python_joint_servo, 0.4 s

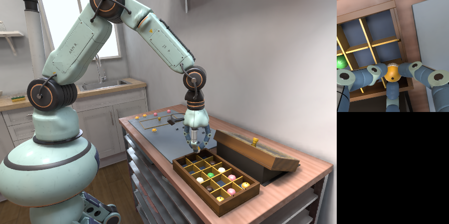R joints 36 33 102 7 40 -86, 388 -298 79, -1 1 -100, 72 70 0, 18, tips 0 -17 146, 14 8 147, -15 9 146. Torso joints 279. Base. Camera 28 -789 425, 44 84 -32, 87 -48 -8
arm.servo_j([0.634, 0.568, 1.778, 0.125, 0.705, -1.500])
arm.gripper.move(0.018)
arm.move_thumb(0.000, -0.017, 0.146)
arm.move_index(0.014, 0.008, 0.147)
arm.move_middle(-0.015, 0.009, 0.146)
torso.move(0.279)
base.move(0.000, 0.000, 0.000)

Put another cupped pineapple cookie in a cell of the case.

arm.servo_j([0.790, 0.699, 1.542, 0.129, 0.823, -1.641])
arm.gripper.move(0.004)
arm.move_thumb(0.000, -0.010, 0.143)
arm.move_index(0.006, 0.003, 0.142)
arm.move_middle(-0.008, 0.004, 0.142)
